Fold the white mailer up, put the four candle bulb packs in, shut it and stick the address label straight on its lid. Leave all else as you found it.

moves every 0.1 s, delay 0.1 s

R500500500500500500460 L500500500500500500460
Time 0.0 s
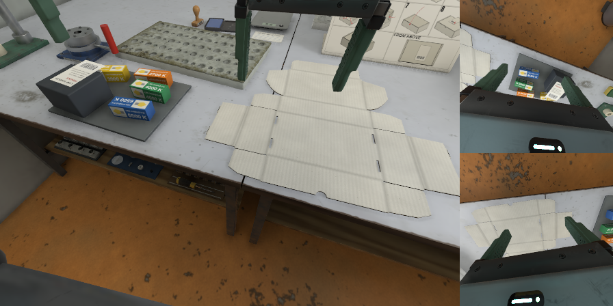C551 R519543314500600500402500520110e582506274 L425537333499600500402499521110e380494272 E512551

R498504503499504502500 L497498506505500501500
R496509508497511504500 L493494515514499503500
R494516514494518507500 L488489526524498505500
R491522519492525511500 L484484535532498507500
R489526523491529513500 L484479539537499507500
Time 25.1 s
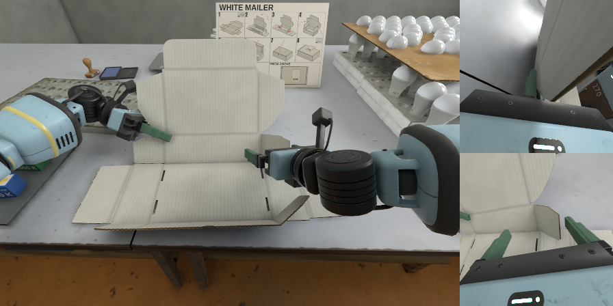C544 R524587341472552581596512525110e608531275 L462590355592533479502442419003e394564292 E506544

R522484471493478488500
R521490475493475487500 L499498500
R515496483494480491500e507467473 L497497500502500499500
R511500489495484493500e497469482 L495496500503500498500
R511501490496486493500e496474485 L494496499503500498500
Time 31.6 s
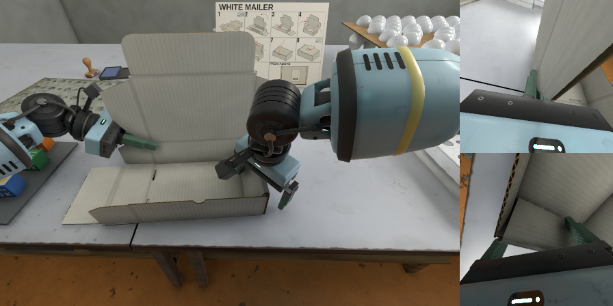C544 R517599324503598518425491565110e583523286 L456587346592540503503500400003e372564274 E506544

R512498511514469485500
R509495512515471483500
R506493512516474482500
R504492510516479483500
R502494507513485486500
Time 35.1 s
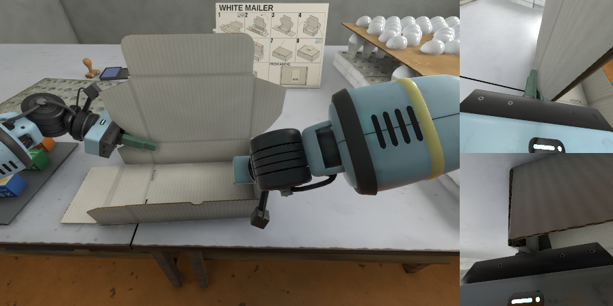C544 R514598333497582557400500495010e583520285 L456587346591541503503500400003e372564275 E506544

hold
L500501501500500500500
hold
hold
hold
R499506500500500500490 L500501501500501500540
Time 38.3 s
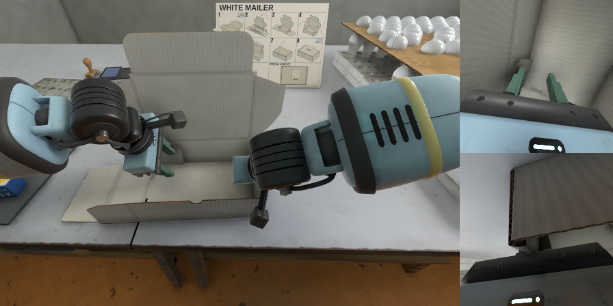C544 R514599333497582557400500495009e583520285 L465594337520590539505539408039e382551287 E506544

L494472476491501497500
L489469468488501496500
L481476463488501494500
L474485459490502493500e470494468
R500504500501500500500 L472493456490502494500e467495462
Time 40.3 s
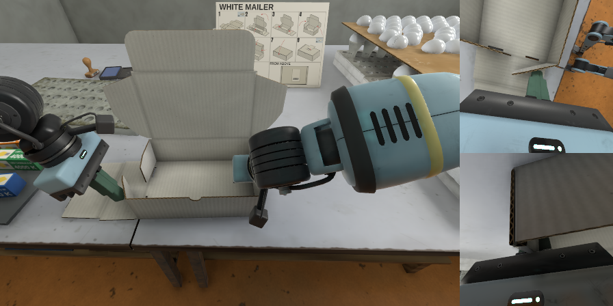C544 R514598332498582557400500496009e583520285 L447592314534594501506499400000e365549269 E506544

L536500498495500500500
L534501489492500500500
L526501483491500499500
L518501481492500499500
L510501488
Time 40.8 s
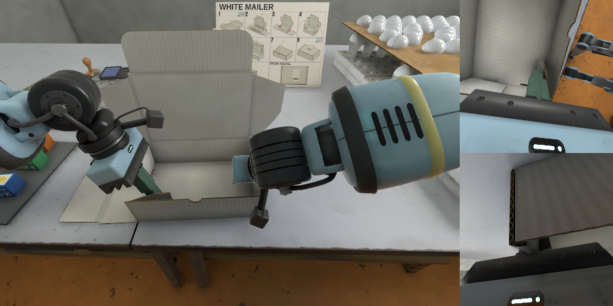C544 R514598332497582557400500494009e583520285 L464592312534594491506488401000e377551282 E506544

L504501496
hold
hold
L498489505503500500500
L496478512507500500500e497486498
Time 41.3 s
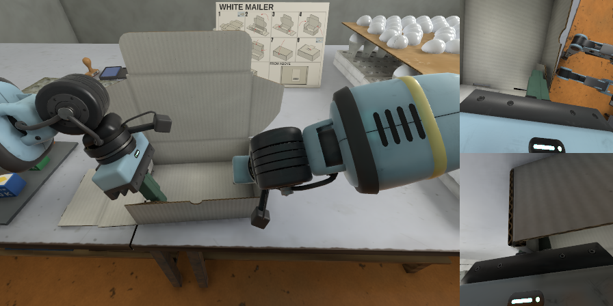C544 R514598332496582556400500493009e583520285 L466592309534593488505485401000e378552283 E506544

L489472517510500500500
L482472518510500500500
L469478518506500500500
R502503501 L458485517503500500500
R504501501501500501500 L451493515502500501500
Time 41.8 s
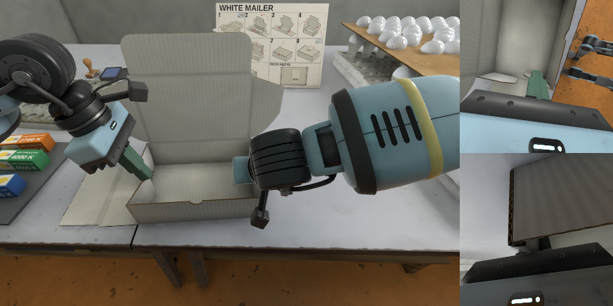C544 R514599332496582556400500494009e583520285 L458579318534594501505499400000e374546279 E506544

R508498501501500502500 L447497514504500501500
R512498502501500503500 L446502512506500500500
R513498501500500503500 L446507509508499500500
R513499501500500504500 L453514507507500501500
R514499501500500504500 L460521505506500500500
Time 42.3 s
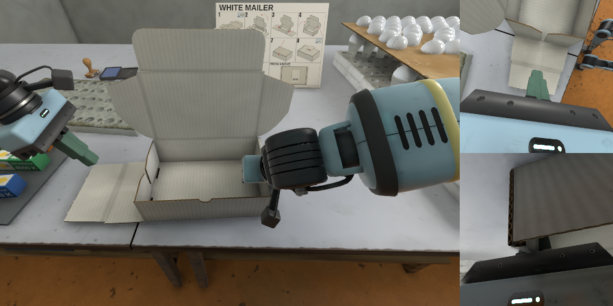C544 R518598333494582557400497494009e589520283 L429579324534593510506508401000e361546262 E506544

R514500501500500504500 L472533503503500499500
R511500501500501504500 L481541500501500498500
R507500500 L492538500
L500528500
R500500500 L502516500
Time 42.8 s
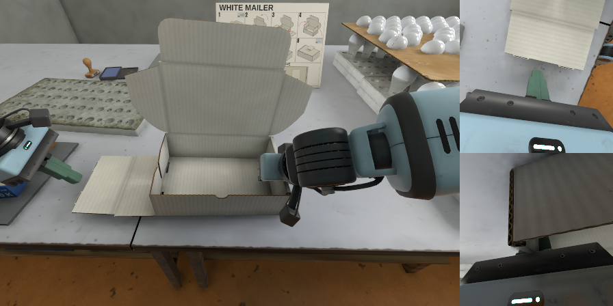C544 R525598333489581557401491495009e597522279 L416596326536592515506514401000e356549251 E506544

L501505500
hold
hold
L513498499501501495500
L525496499501501491500e501499503
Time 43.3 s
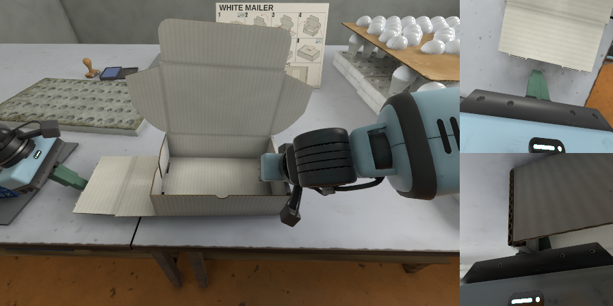C544 R525598333489581557401491495009e597522280 L417600326537592515506514401000e356550251 E506544

L528488499501501489500e502497505
L527479499501502488500
R497499499500499500500 L528474499501503489500
R496500500500499499500 L528474501502504492500
R495501500500499499500 L530478502503505497500
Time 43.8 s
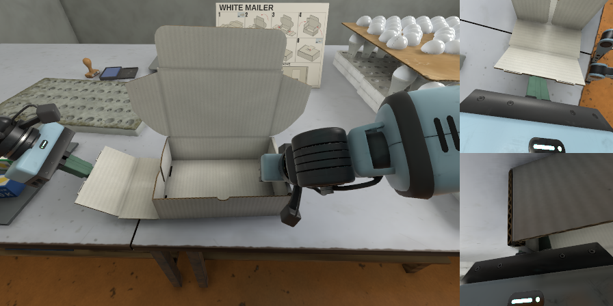C544 R525598333493582557400494495010e596521280 L431590325554583515505515401000e357549253 E506544

R497502500501499498500 L531482502504507502500
R497503500501499497500 L533488501506510506500
R498503500501500497500 L533493501508513508500
R499504500 L532495501509516511500
L531494501510518512500e522494532
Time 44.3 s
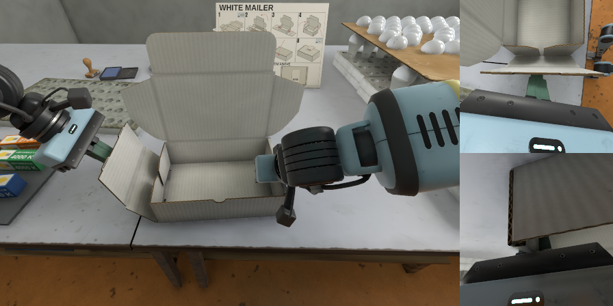C544 R524599333496582556400500494009e593520281 L448583326550585515485525404000e363549265 E506544

R500504500501500500500 L526495500509517511500
L518496499507514509500
L509498499504508505500
hold
hold
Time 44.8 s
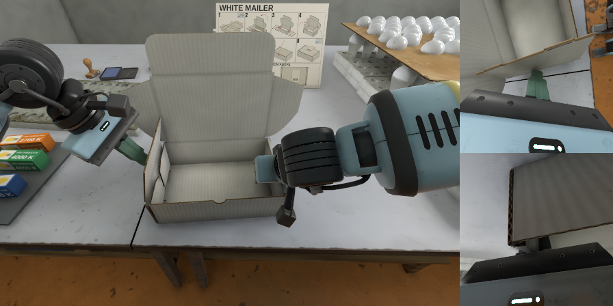C544 R524599333496582556400500493009e593521281 L458581326540590515459532415000e372547277 E506544

hold
L502500496503508506540
L504500492507517513540
R500504500501501500500 L507501492510524518540
L508503494512528521540
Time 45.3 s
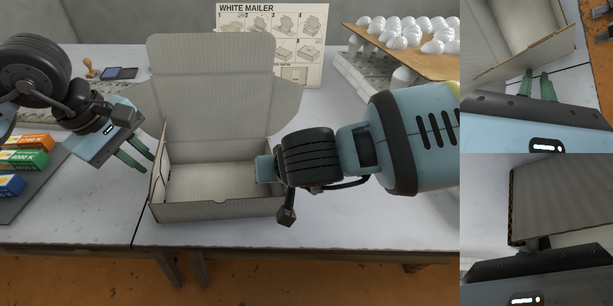C544 R524599333496582556400500493009e593521281 L458581324530594516442532425024e374546279 E506544

L511507499511531522529e524491522
L513512505510532522500e528492523
L511518510510531522500e526497520
L506523510511528522500e524499516
L499527508515518522500
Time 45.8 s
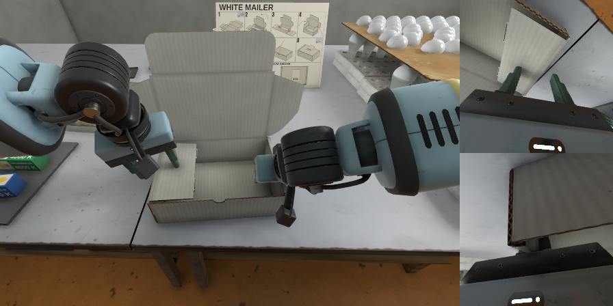C544 R524598333496582556400500493009e593520281 L463586325502596527404509475060e386542290 E506544

L493525506518508519500
L489519504518500516500
L487511502516496513500
L491505501509497508500
hold
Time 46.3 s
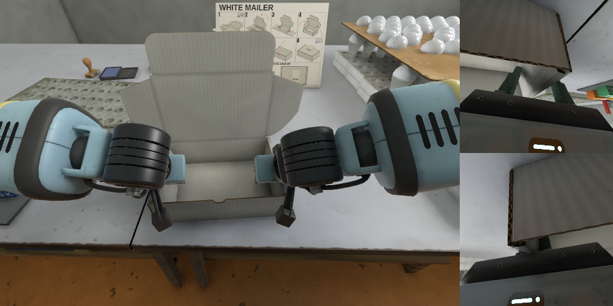C544 R524598333496582557400500494009e592520281 L460595327479581555403486483060e394544295 E506544

L497502501500499501500
hold
R500500500500500500500
hold
R500500501
hold
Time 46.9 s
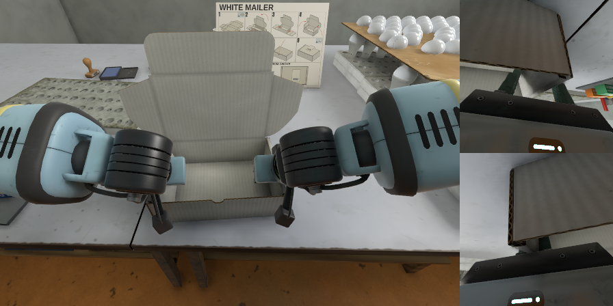C544 R524598333496583556400500494009e592520281 L459595327478580555403485482060e395544295 E506544

hold
R500500500
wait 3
R500500500500500500540 L500502501499503501460
R501498499500500500540 L501503502499506502460
R502489495497501500540 L501503503499506503460
R503479489493501499530 L501502503499506502460
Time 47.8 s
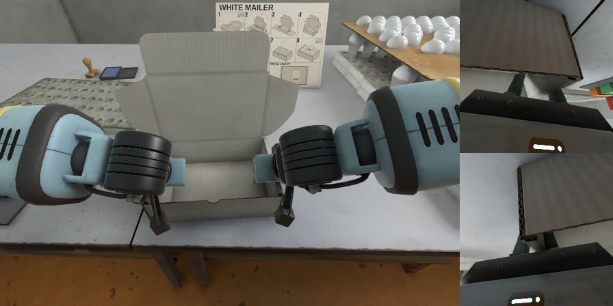C544 R524598332496583555400500494032e592520281 L460595328479580556402483488037e394544295 E506544

R502468484489501500500 L500502501499504499500
R501463481485503501500e508486490 L500502500498501497500
R498469481482511506500e507499496 L501502500498500495500
R496480481480521511500e505503499 L501502500499500493500
R494491482479529516500e504505500 L500502500499500493500
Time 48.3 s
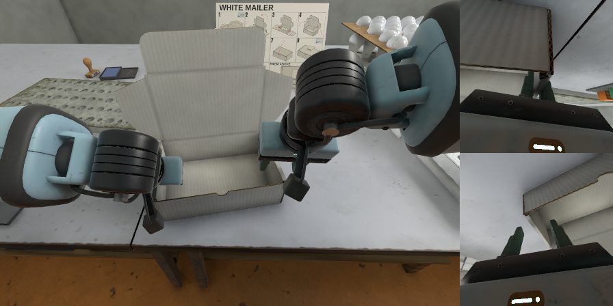C544 R524581323496594533400493507055e596514277 L461595329490581558401492493011e390544293 E506544

R491498483480533518500 L500501500499500494500
R490501484480535518500 L501501500
R490501485479535519500 L501501500499500499500
R490500486479535519500e515513496
R490499487480535518500e516511494
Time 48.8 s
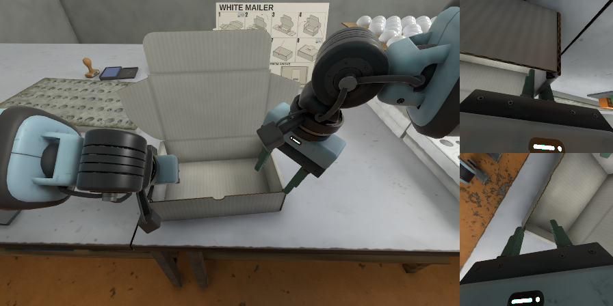C544 R519580314474597504431479569055e600519277 L461595329495582558400500492009e387546290 E506544

R489499487480535518500e519513492
R489499488480534518500e519513491
R491499491484528515500e516509491
R494499494488520511500
R497499497494511506500
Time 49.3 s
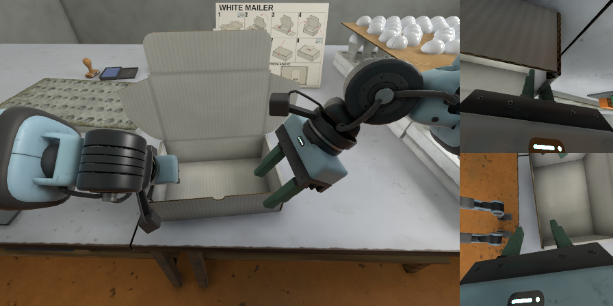C544 R513579308446584497488496599055e609525273 L461595329495582558400500492009e387546290 E506544

hold
R500500500500500500500
hold
R499502500 L500502500499500500507
R493509501 L500506500
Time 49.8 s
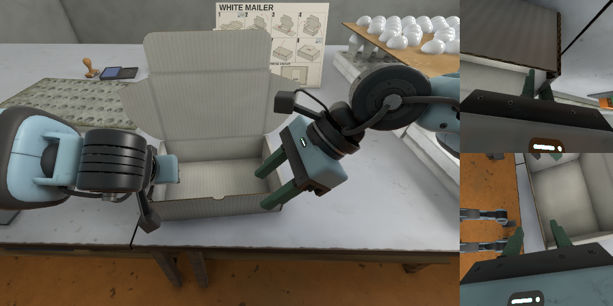C544 R513579308443582498494499600055e611526271 L461595329495582558400500492009e387546290 E506544

R487518502500499500500 L500510500
R482525502 L500514500
R480527502500498500500 L500514501
R482524502 L499510501500501500500
R486519502 L499508501
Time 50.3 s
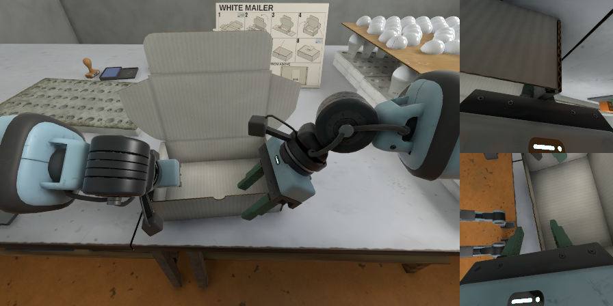C544 R505590308443582496492499600055e605530277 L461598329495582557400500492010e387547291 E506544

R492511502
hold
hold
hold
L500501501500500500500
hold
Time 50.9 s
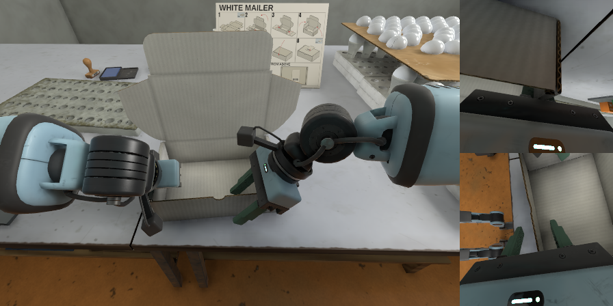C544 R502594309443582496492499600055e602533280 L461598329496582557400500492009e387547290 E506544

R500500500 L500500501
hold
R500500500500500500460 L499500501501500500535
R500500500500500500460
R500501500500500500460
R500501500500500500465 L500501500
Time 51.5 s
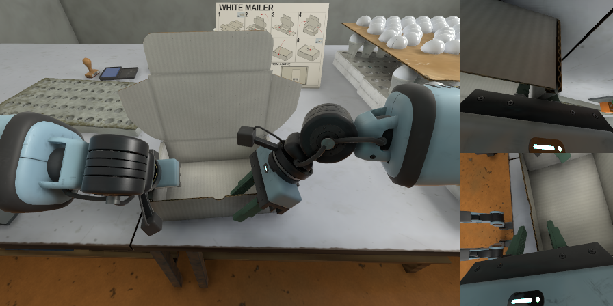C544 R502594309443582496492499600035e602532280 L461598328496583556400500492029e387547290 E506544

hold
hold
hold
L500494497498500500500
L500484493494500500500
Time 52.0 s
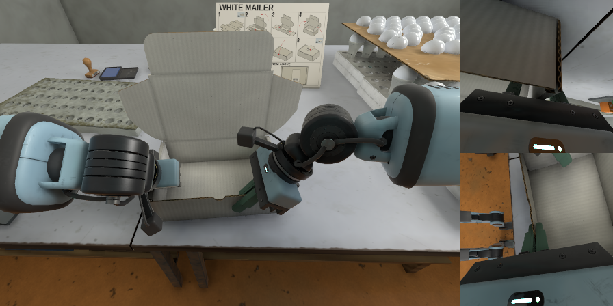C544 R502594309443582496492499600003e602533280 L461598328496583556400500492044e387547290 E506544

L499470489490498498500
L499459486485494494500
L498456488481487488500
L496458491479480482500
L494464495478474478500e488490489
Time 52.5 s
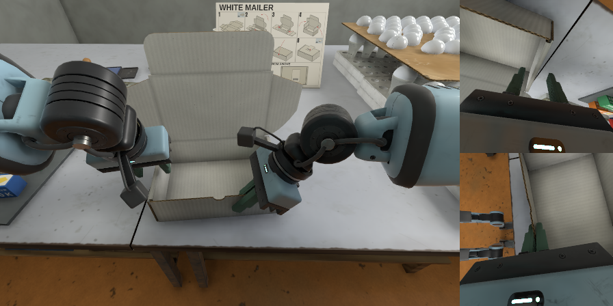C544 R502594309443582496492499600003e602533280 L461582323500593536402507482044e385539289 E506544

L494470498478470477500
L495473501479469476500
L495474502480469476500
L494474503480469476500
L494473504480469476500
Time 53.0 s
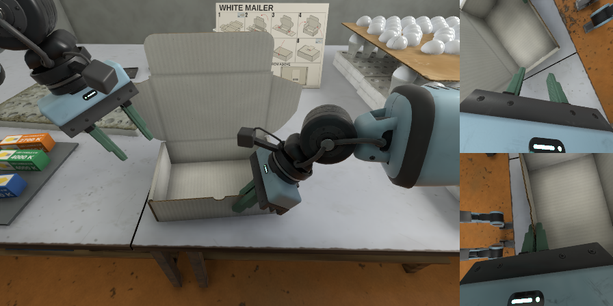C544 R502595309443582496492499600003e602533280 L457565322532595505436526428044e377538282 E506544

L494471508480469475500
L494469511480471474500e484504482
L495466518482475473500e487501484
L495463527485479473500e492504490
L496462535490486474500
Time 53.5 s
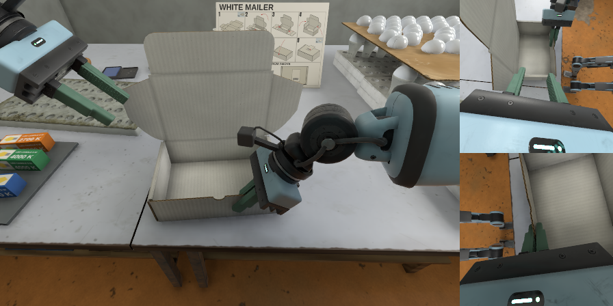C544 R502594309443582496492499600003e602533280 L454548327571570502495508400044e369540273 E506544

L498463542495494475500
L500468539500499480500
L500478529501500486500
L500487516501500491500
L500495506
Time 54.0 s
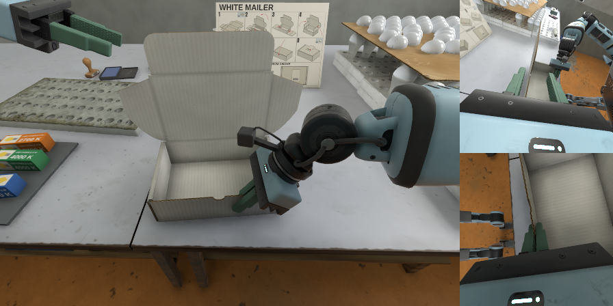C544 R502594309443582496492499600003e602533279 L453530346593537507508497400044e374543279 E506544

L500500501
hold
hold
L507503500
L516506501501500500500
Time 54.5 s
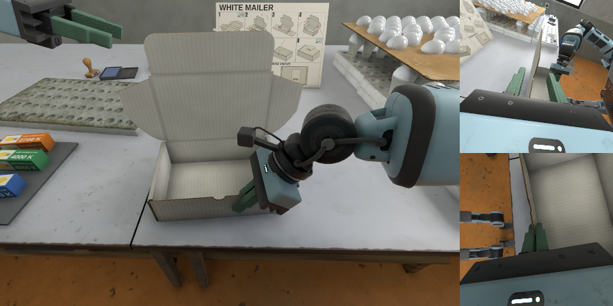C544 R502594309443582496492499600003e602533280 L453529348594534507508497400044e374544280 E506544

L524508501502500501500
L528509501502500501500
L526509501502500500500
L522509501
L514506501501500500500
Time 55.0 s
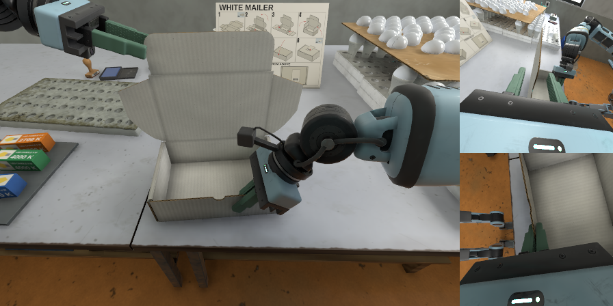C544 R502594309443582496492499600003e602533280 L466533348594534508508501400044e378545283 E506544

hold
hold
hold
L500500500500500500460
L500500500500500500460
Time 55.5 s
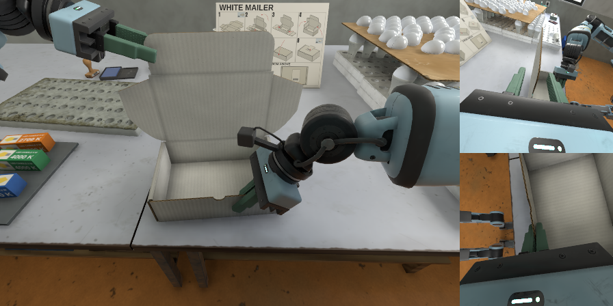C544 R502594309443582496492499600003e602533280 L469535349594534508508501400043e379546284 E506544

L500500500500500500463
hold
hold
hold
L500500501503500500500
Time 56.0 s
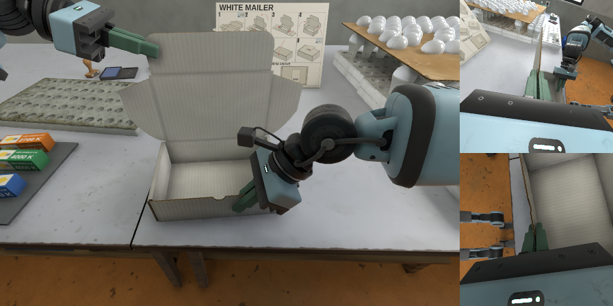C544 R502594309443582496492499600003e602533280 L469535349594534508508501400002e379546284 E506544

L500501504511500501500e497499497
L499503508520500501500e495502495
R500500500 L499505510526499502500
L499508511529499502500
L499511512531499502500
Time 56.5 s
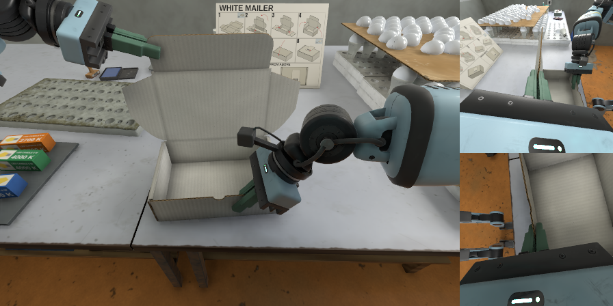C544 R502595309443582496492499600003e602533280 L469536352593532518507531405002e378547283 E506544

L499513512531499503500
L499516512531500503500
L498518512530500503500
L498519512530499503500
L498520512528499503500
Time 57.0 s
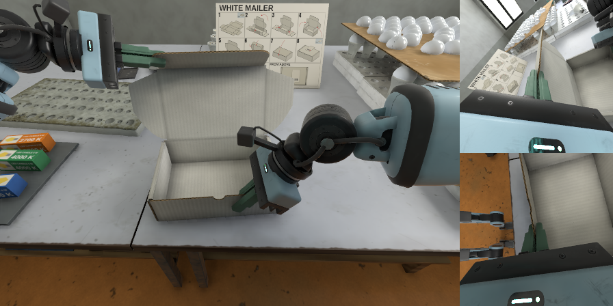C544 R502594309443582496492499600003e602533280 L468542357592521534505578438002e376556280 E506544

L499518511523499502500e501517497
L499514508517499502500e501512498
L499508504
L499504502502499501500
hold
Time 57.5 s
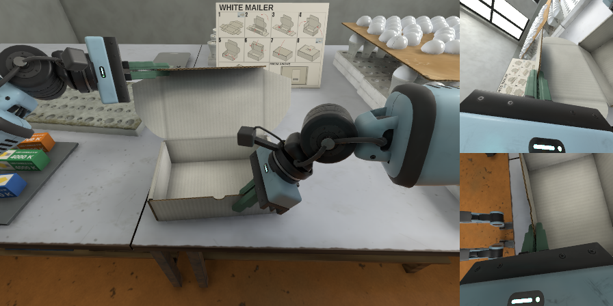C544 R502594309443582496492499600003e602533280 L468547361591512539503594465002e376564278 E506544

hold
L499503501500499500540
L499503501500499500540
L499502501499499500540
L500501501499500500535
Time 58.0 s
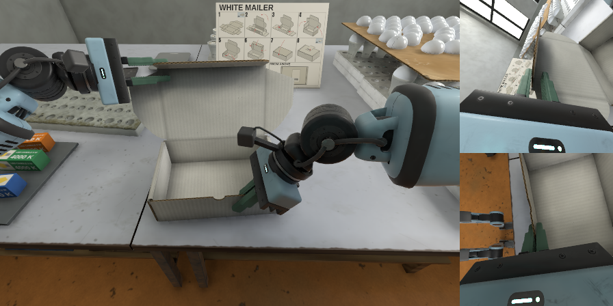C544 R502594309443582496492499600003e602533280 L468548361591512540503594465027e376564278 E506544

hold
hold
L498499499498499500500
L494493493492500500500
L488486486485500499500
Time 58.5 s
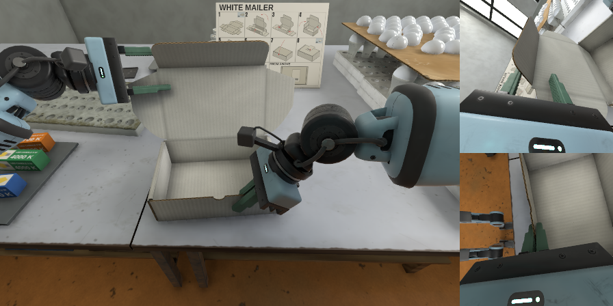C544 R502594309443582496492499600003e602533280 L467547360591513539503592462055e376564278 E506544

L481481480479500498500
L476482478475500499500
L475492481471499501500
L476505486468498502500
L477516492466498503500
